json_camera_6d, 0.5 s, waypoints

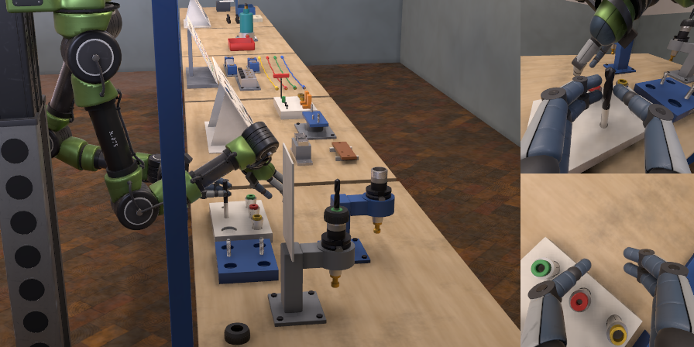R 45 59 2110, 45 64 62, 78 5 -63, 43, tips 0 -31 145, 12 30 146, -12 30 147. L -99 47 2096, 94 17 -30, -34 32 -89, 14, tips 0 16 146, 12 -16 147, -12 -13 147. Base. Camera 1640, -1 -94 -33
{"right": {"position": [0.045, 0.059, 2.110], "rotation": [0.432, -0.766, 0.476, 0.779, 0.051, -0.625], "gripper": 0.043, "thumb": [0.000, -0.031, 0.145], "index": [0.012, 0.030, 0.146], "middle": [-0.012, 0.030, 0.147]}, "left": {"position": [-0.099, 0.047, 2.096], "rotation": [0.053, -0.934, -0.352, -0.337, 0.315, -0.887], "gripper": 0.014, "thumb": [0.000, 0.016, 0.146], "index": [0.012, -0.016, 0.147], "middle": [-0.012, -0.013, 0.147]}, "base": [0.000, 0.000, 0.000]}

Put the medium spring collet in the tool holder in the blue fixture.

{"right": {"position": [0.045, 0.059, 2.110], "rotation": [0.428, -0.768, 0.476, 0.778, 0.046, -0.626], "gripper": 0.044, "thumb": [0.000, -0.031, 0.145], "index": [0.012, 0.030, 0.146], "middle": [-0.012, 0.030, 0.146]}, "left": {"position": [-0.099, 0.047, 2.095], "rotation": [0.052, -0.934, -0.354, -0.346, 0.316, -0.884], "gripper": 0.000, "thumb": [0.000, 0.000, 0.139], "index": [0.012, -0.003, 0.142], "middle": [-0.012, 0.001, 0.141]}, "base": [0.000, 0.000, 0.001]}
